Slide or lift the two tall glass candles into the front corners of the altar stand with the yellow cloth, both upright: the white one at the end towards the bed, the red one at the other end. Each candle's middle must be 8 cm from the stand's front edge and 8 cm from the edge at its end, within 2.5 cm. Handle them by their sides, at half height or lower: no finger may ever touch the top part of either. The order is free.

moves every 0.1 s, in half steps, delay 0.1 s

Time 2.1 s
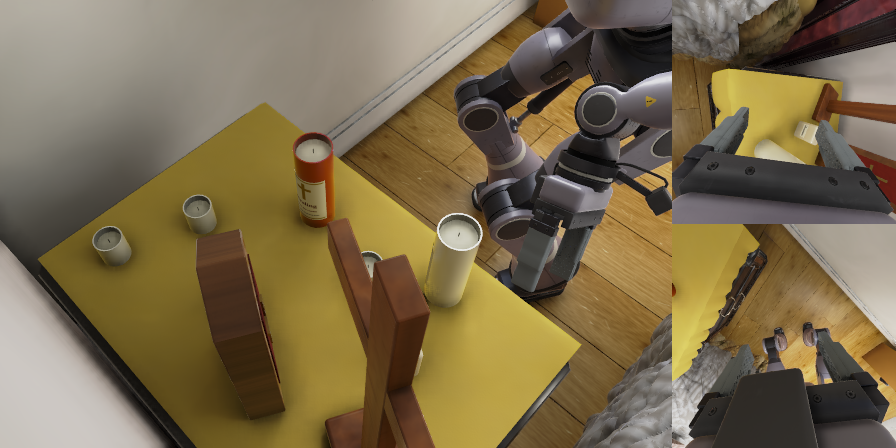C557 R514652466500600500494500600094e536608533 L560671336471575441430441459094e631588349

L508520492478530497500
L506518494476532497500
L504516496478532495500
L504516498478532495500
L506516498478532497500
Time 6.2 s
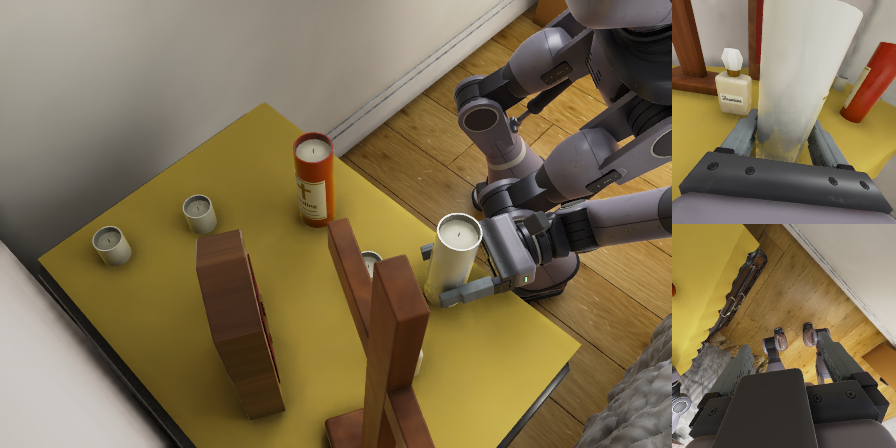C557 R513652466500600500494500600094e536608533 L528690349405519477476500597059e619623341

L498500500500500500490
L500500500500500500490
L500500500500500500490
hold
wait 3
L506494492500498500500
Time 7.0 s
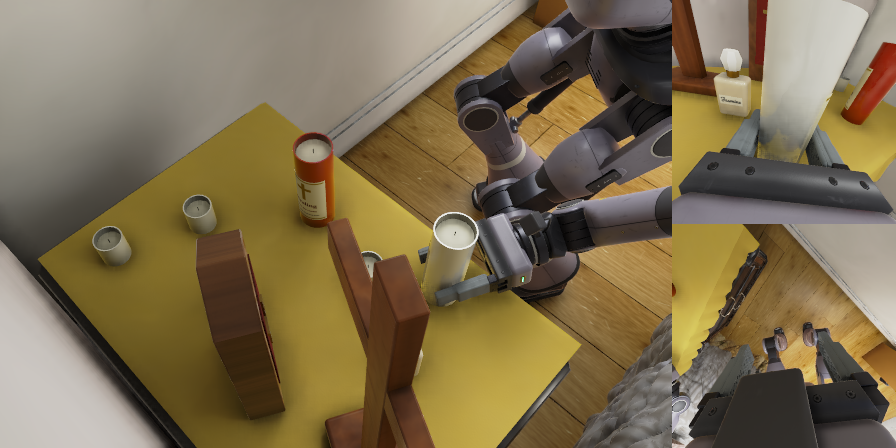C557 R513652466500600500494500600094e536608533 L527690349405519476475500597059e619623341

L512488482500492500500
L523486459500484500500
L535490441500478500500
L544494427498474500500
L546496425498472500500
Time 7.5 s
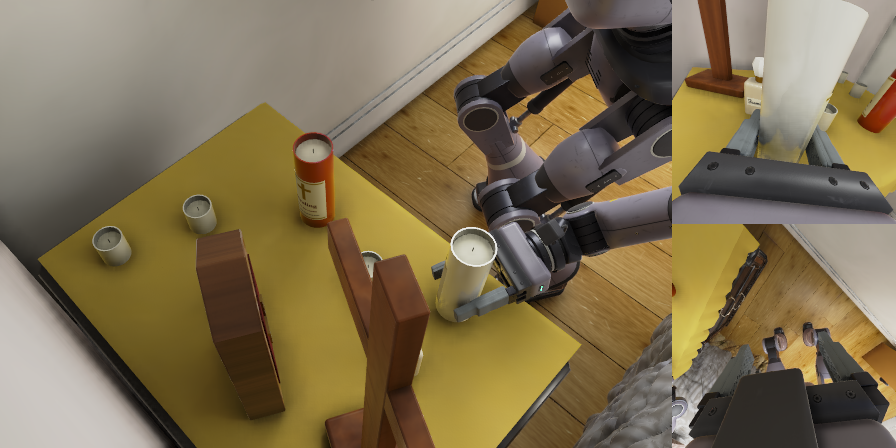C557 R513652466500600500494500600094e536608533 L533688339409519465464500593059e620619341

L544500429500472500500
L538500435500476500500
L531504449500480500500
L525506461498484500500
L515510476500490500500
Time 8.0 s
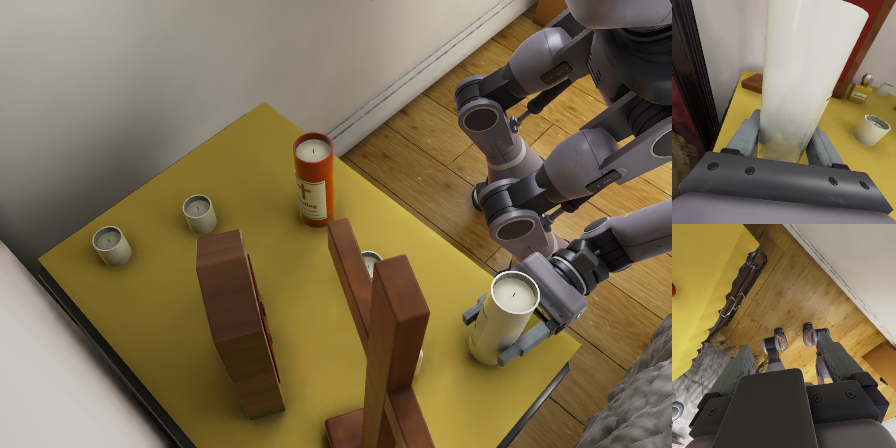C557 R513652466500600500494500600094e536608533 L543689323418519446445500583059e621615341

L508510488500494500500
hold
L502502500
hold
hold
L500500500500500500500
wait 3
L500500500500500500535
L500502500
L502502500
hold
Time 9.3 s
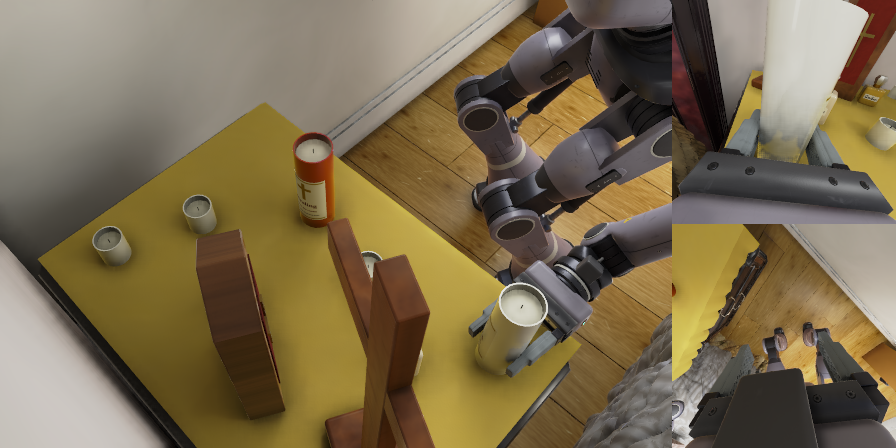C557 R513652466500600500494500600094e536608533 L544690320420519443442500581059e621616341

hold
hold
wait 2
L510500508
L524498517
L547492533500500498500
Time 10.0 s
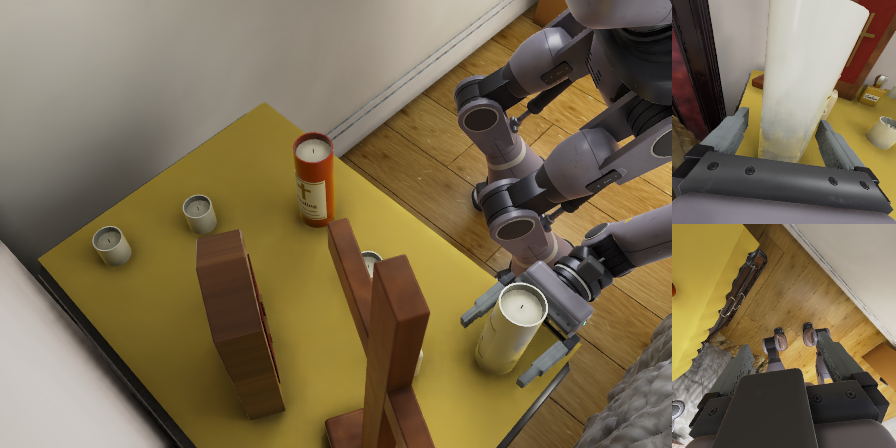C557 R513652466500600500494500600094e536608533 L545690321420519443442500581094e621616341

L561490548
L562488568
L544488581502502500500
L502492586502506500500
L458496587500510500500
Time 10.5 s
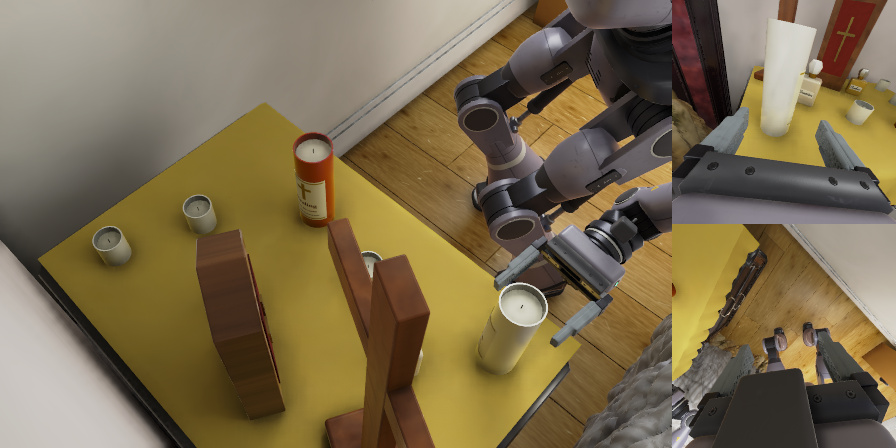C557 R513652466500600500494500600094e536608533 L558688333420520443442500581094e622612341

L430498586500512500500
L422498580500512500500
L420500578500512500500
L420500578500512500500
L422500578500512500500
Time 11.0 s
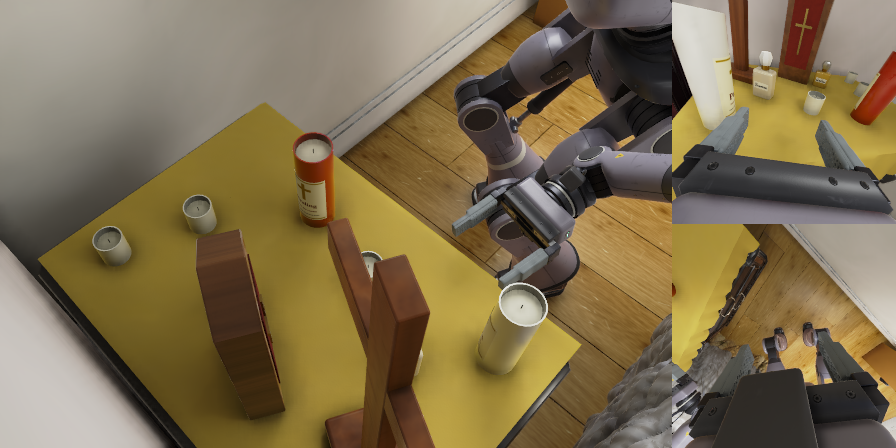C557 R514652466500600500494500600094e536608533 L545687355416521450449500586094e619626341

L422500578500512500500
L422500580500512500500
L424498578500512500500
L426500576500512500500
L430500572500512500500e449552533
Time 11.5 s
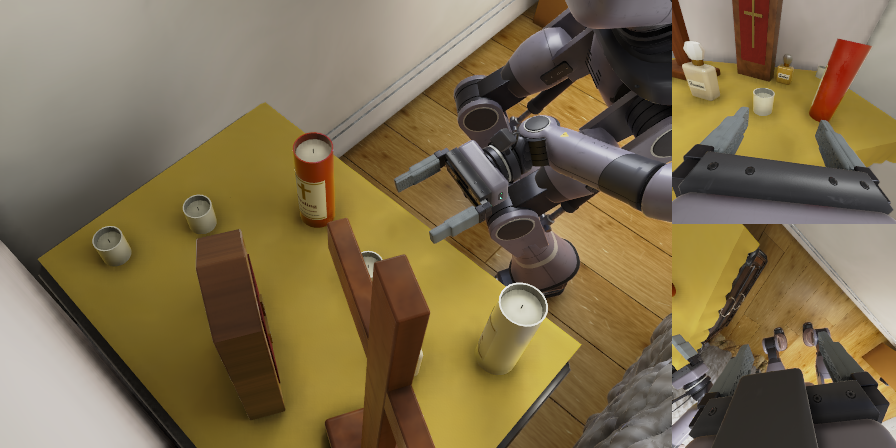C557 R513652466500600500494500600094e536608533 L522687377411521460459500591094e611646347

L438500564500510500500
L451498549500508500500
L469500533500506500500
L480500518
L490500510
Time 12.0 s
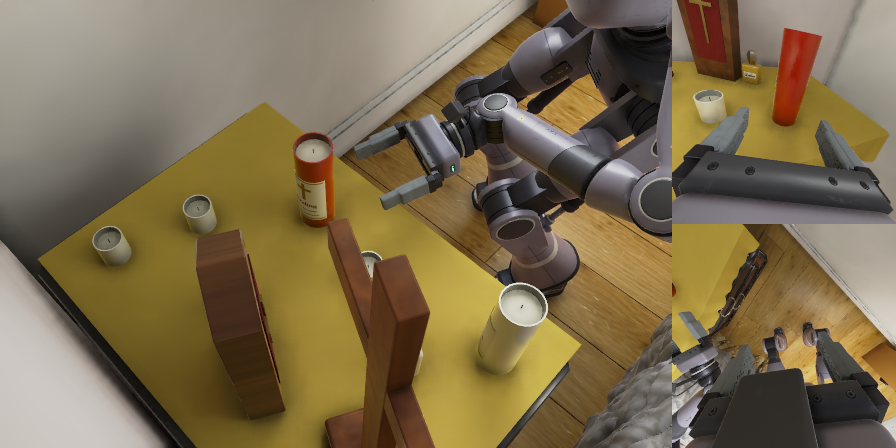C557 R513652466500600500494500600094e536607533 L508687391408521466465500594094e600657354

L498500504502502500500
hold
hold
L490502494
L476502491
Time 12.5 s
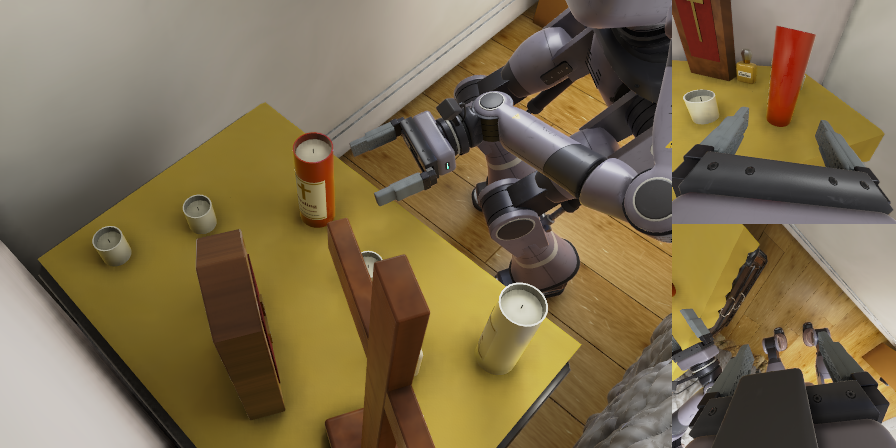C557 R513652466500600500494500600094e536607533 L506687393408521468467500594094e599658355

L454504483498500502500
L437508478
L425508474
L423506474500500502500
L431504476
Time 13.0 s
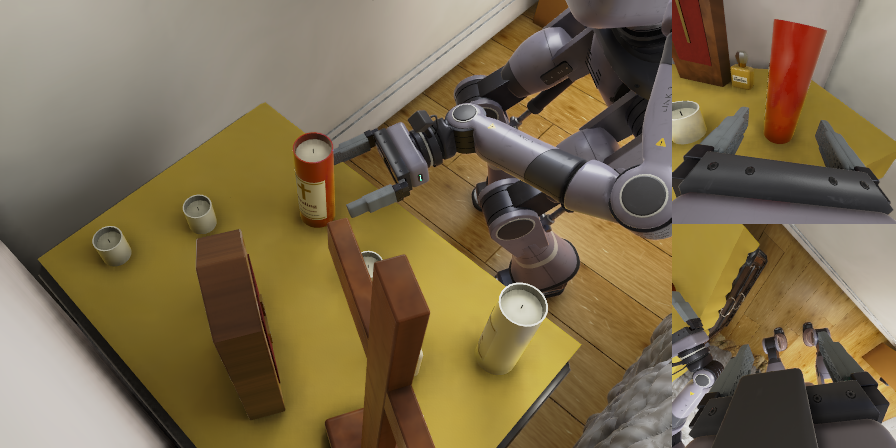C557 R513652466500600500494500600094e536607533 L494688388407520468467500594094e594659357

L448504481500500500460
L466502489500500500460
L478500493500500500460
L490500496
L498500500500500500460
